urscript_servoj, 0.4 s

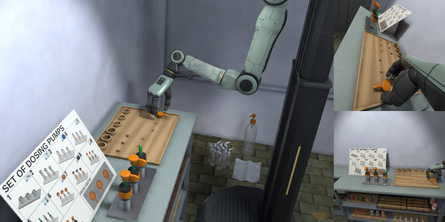R joints 14 1 103 33 -88 -62, 517 14 48, 0 0 -100, 62 79 0, 51, tips 19 20 149, 31 91 150, 8 91 150, -13 48 79. Torso joints 742. Camera 267 1446 883, 13 -86 -50, -98 -17 4
servoj([0.2478, 0.0250, 1.7919, 0.5835, -1.5280, -1.0900])
rq_move(141)
set_thumb([0.019, 0.020, 0.149])
set_index([0.031, 0.091, 0.150])
set_middle([0.008, 0.091, 0.150])
set_ring([-0.013, 0.048, 0.079])
set_torso([0.742])

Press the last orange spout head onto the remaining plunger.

servoj([0.2479, 0.0217, 1.7650, 0.5844, -1.5018, -1.1080])
rq_move(174)
set_thumb([0.019, 0.027, 0.149])
set_index([0.031, 0.081, 0.150])
set_middle([0.008, 0.083, 0.150])
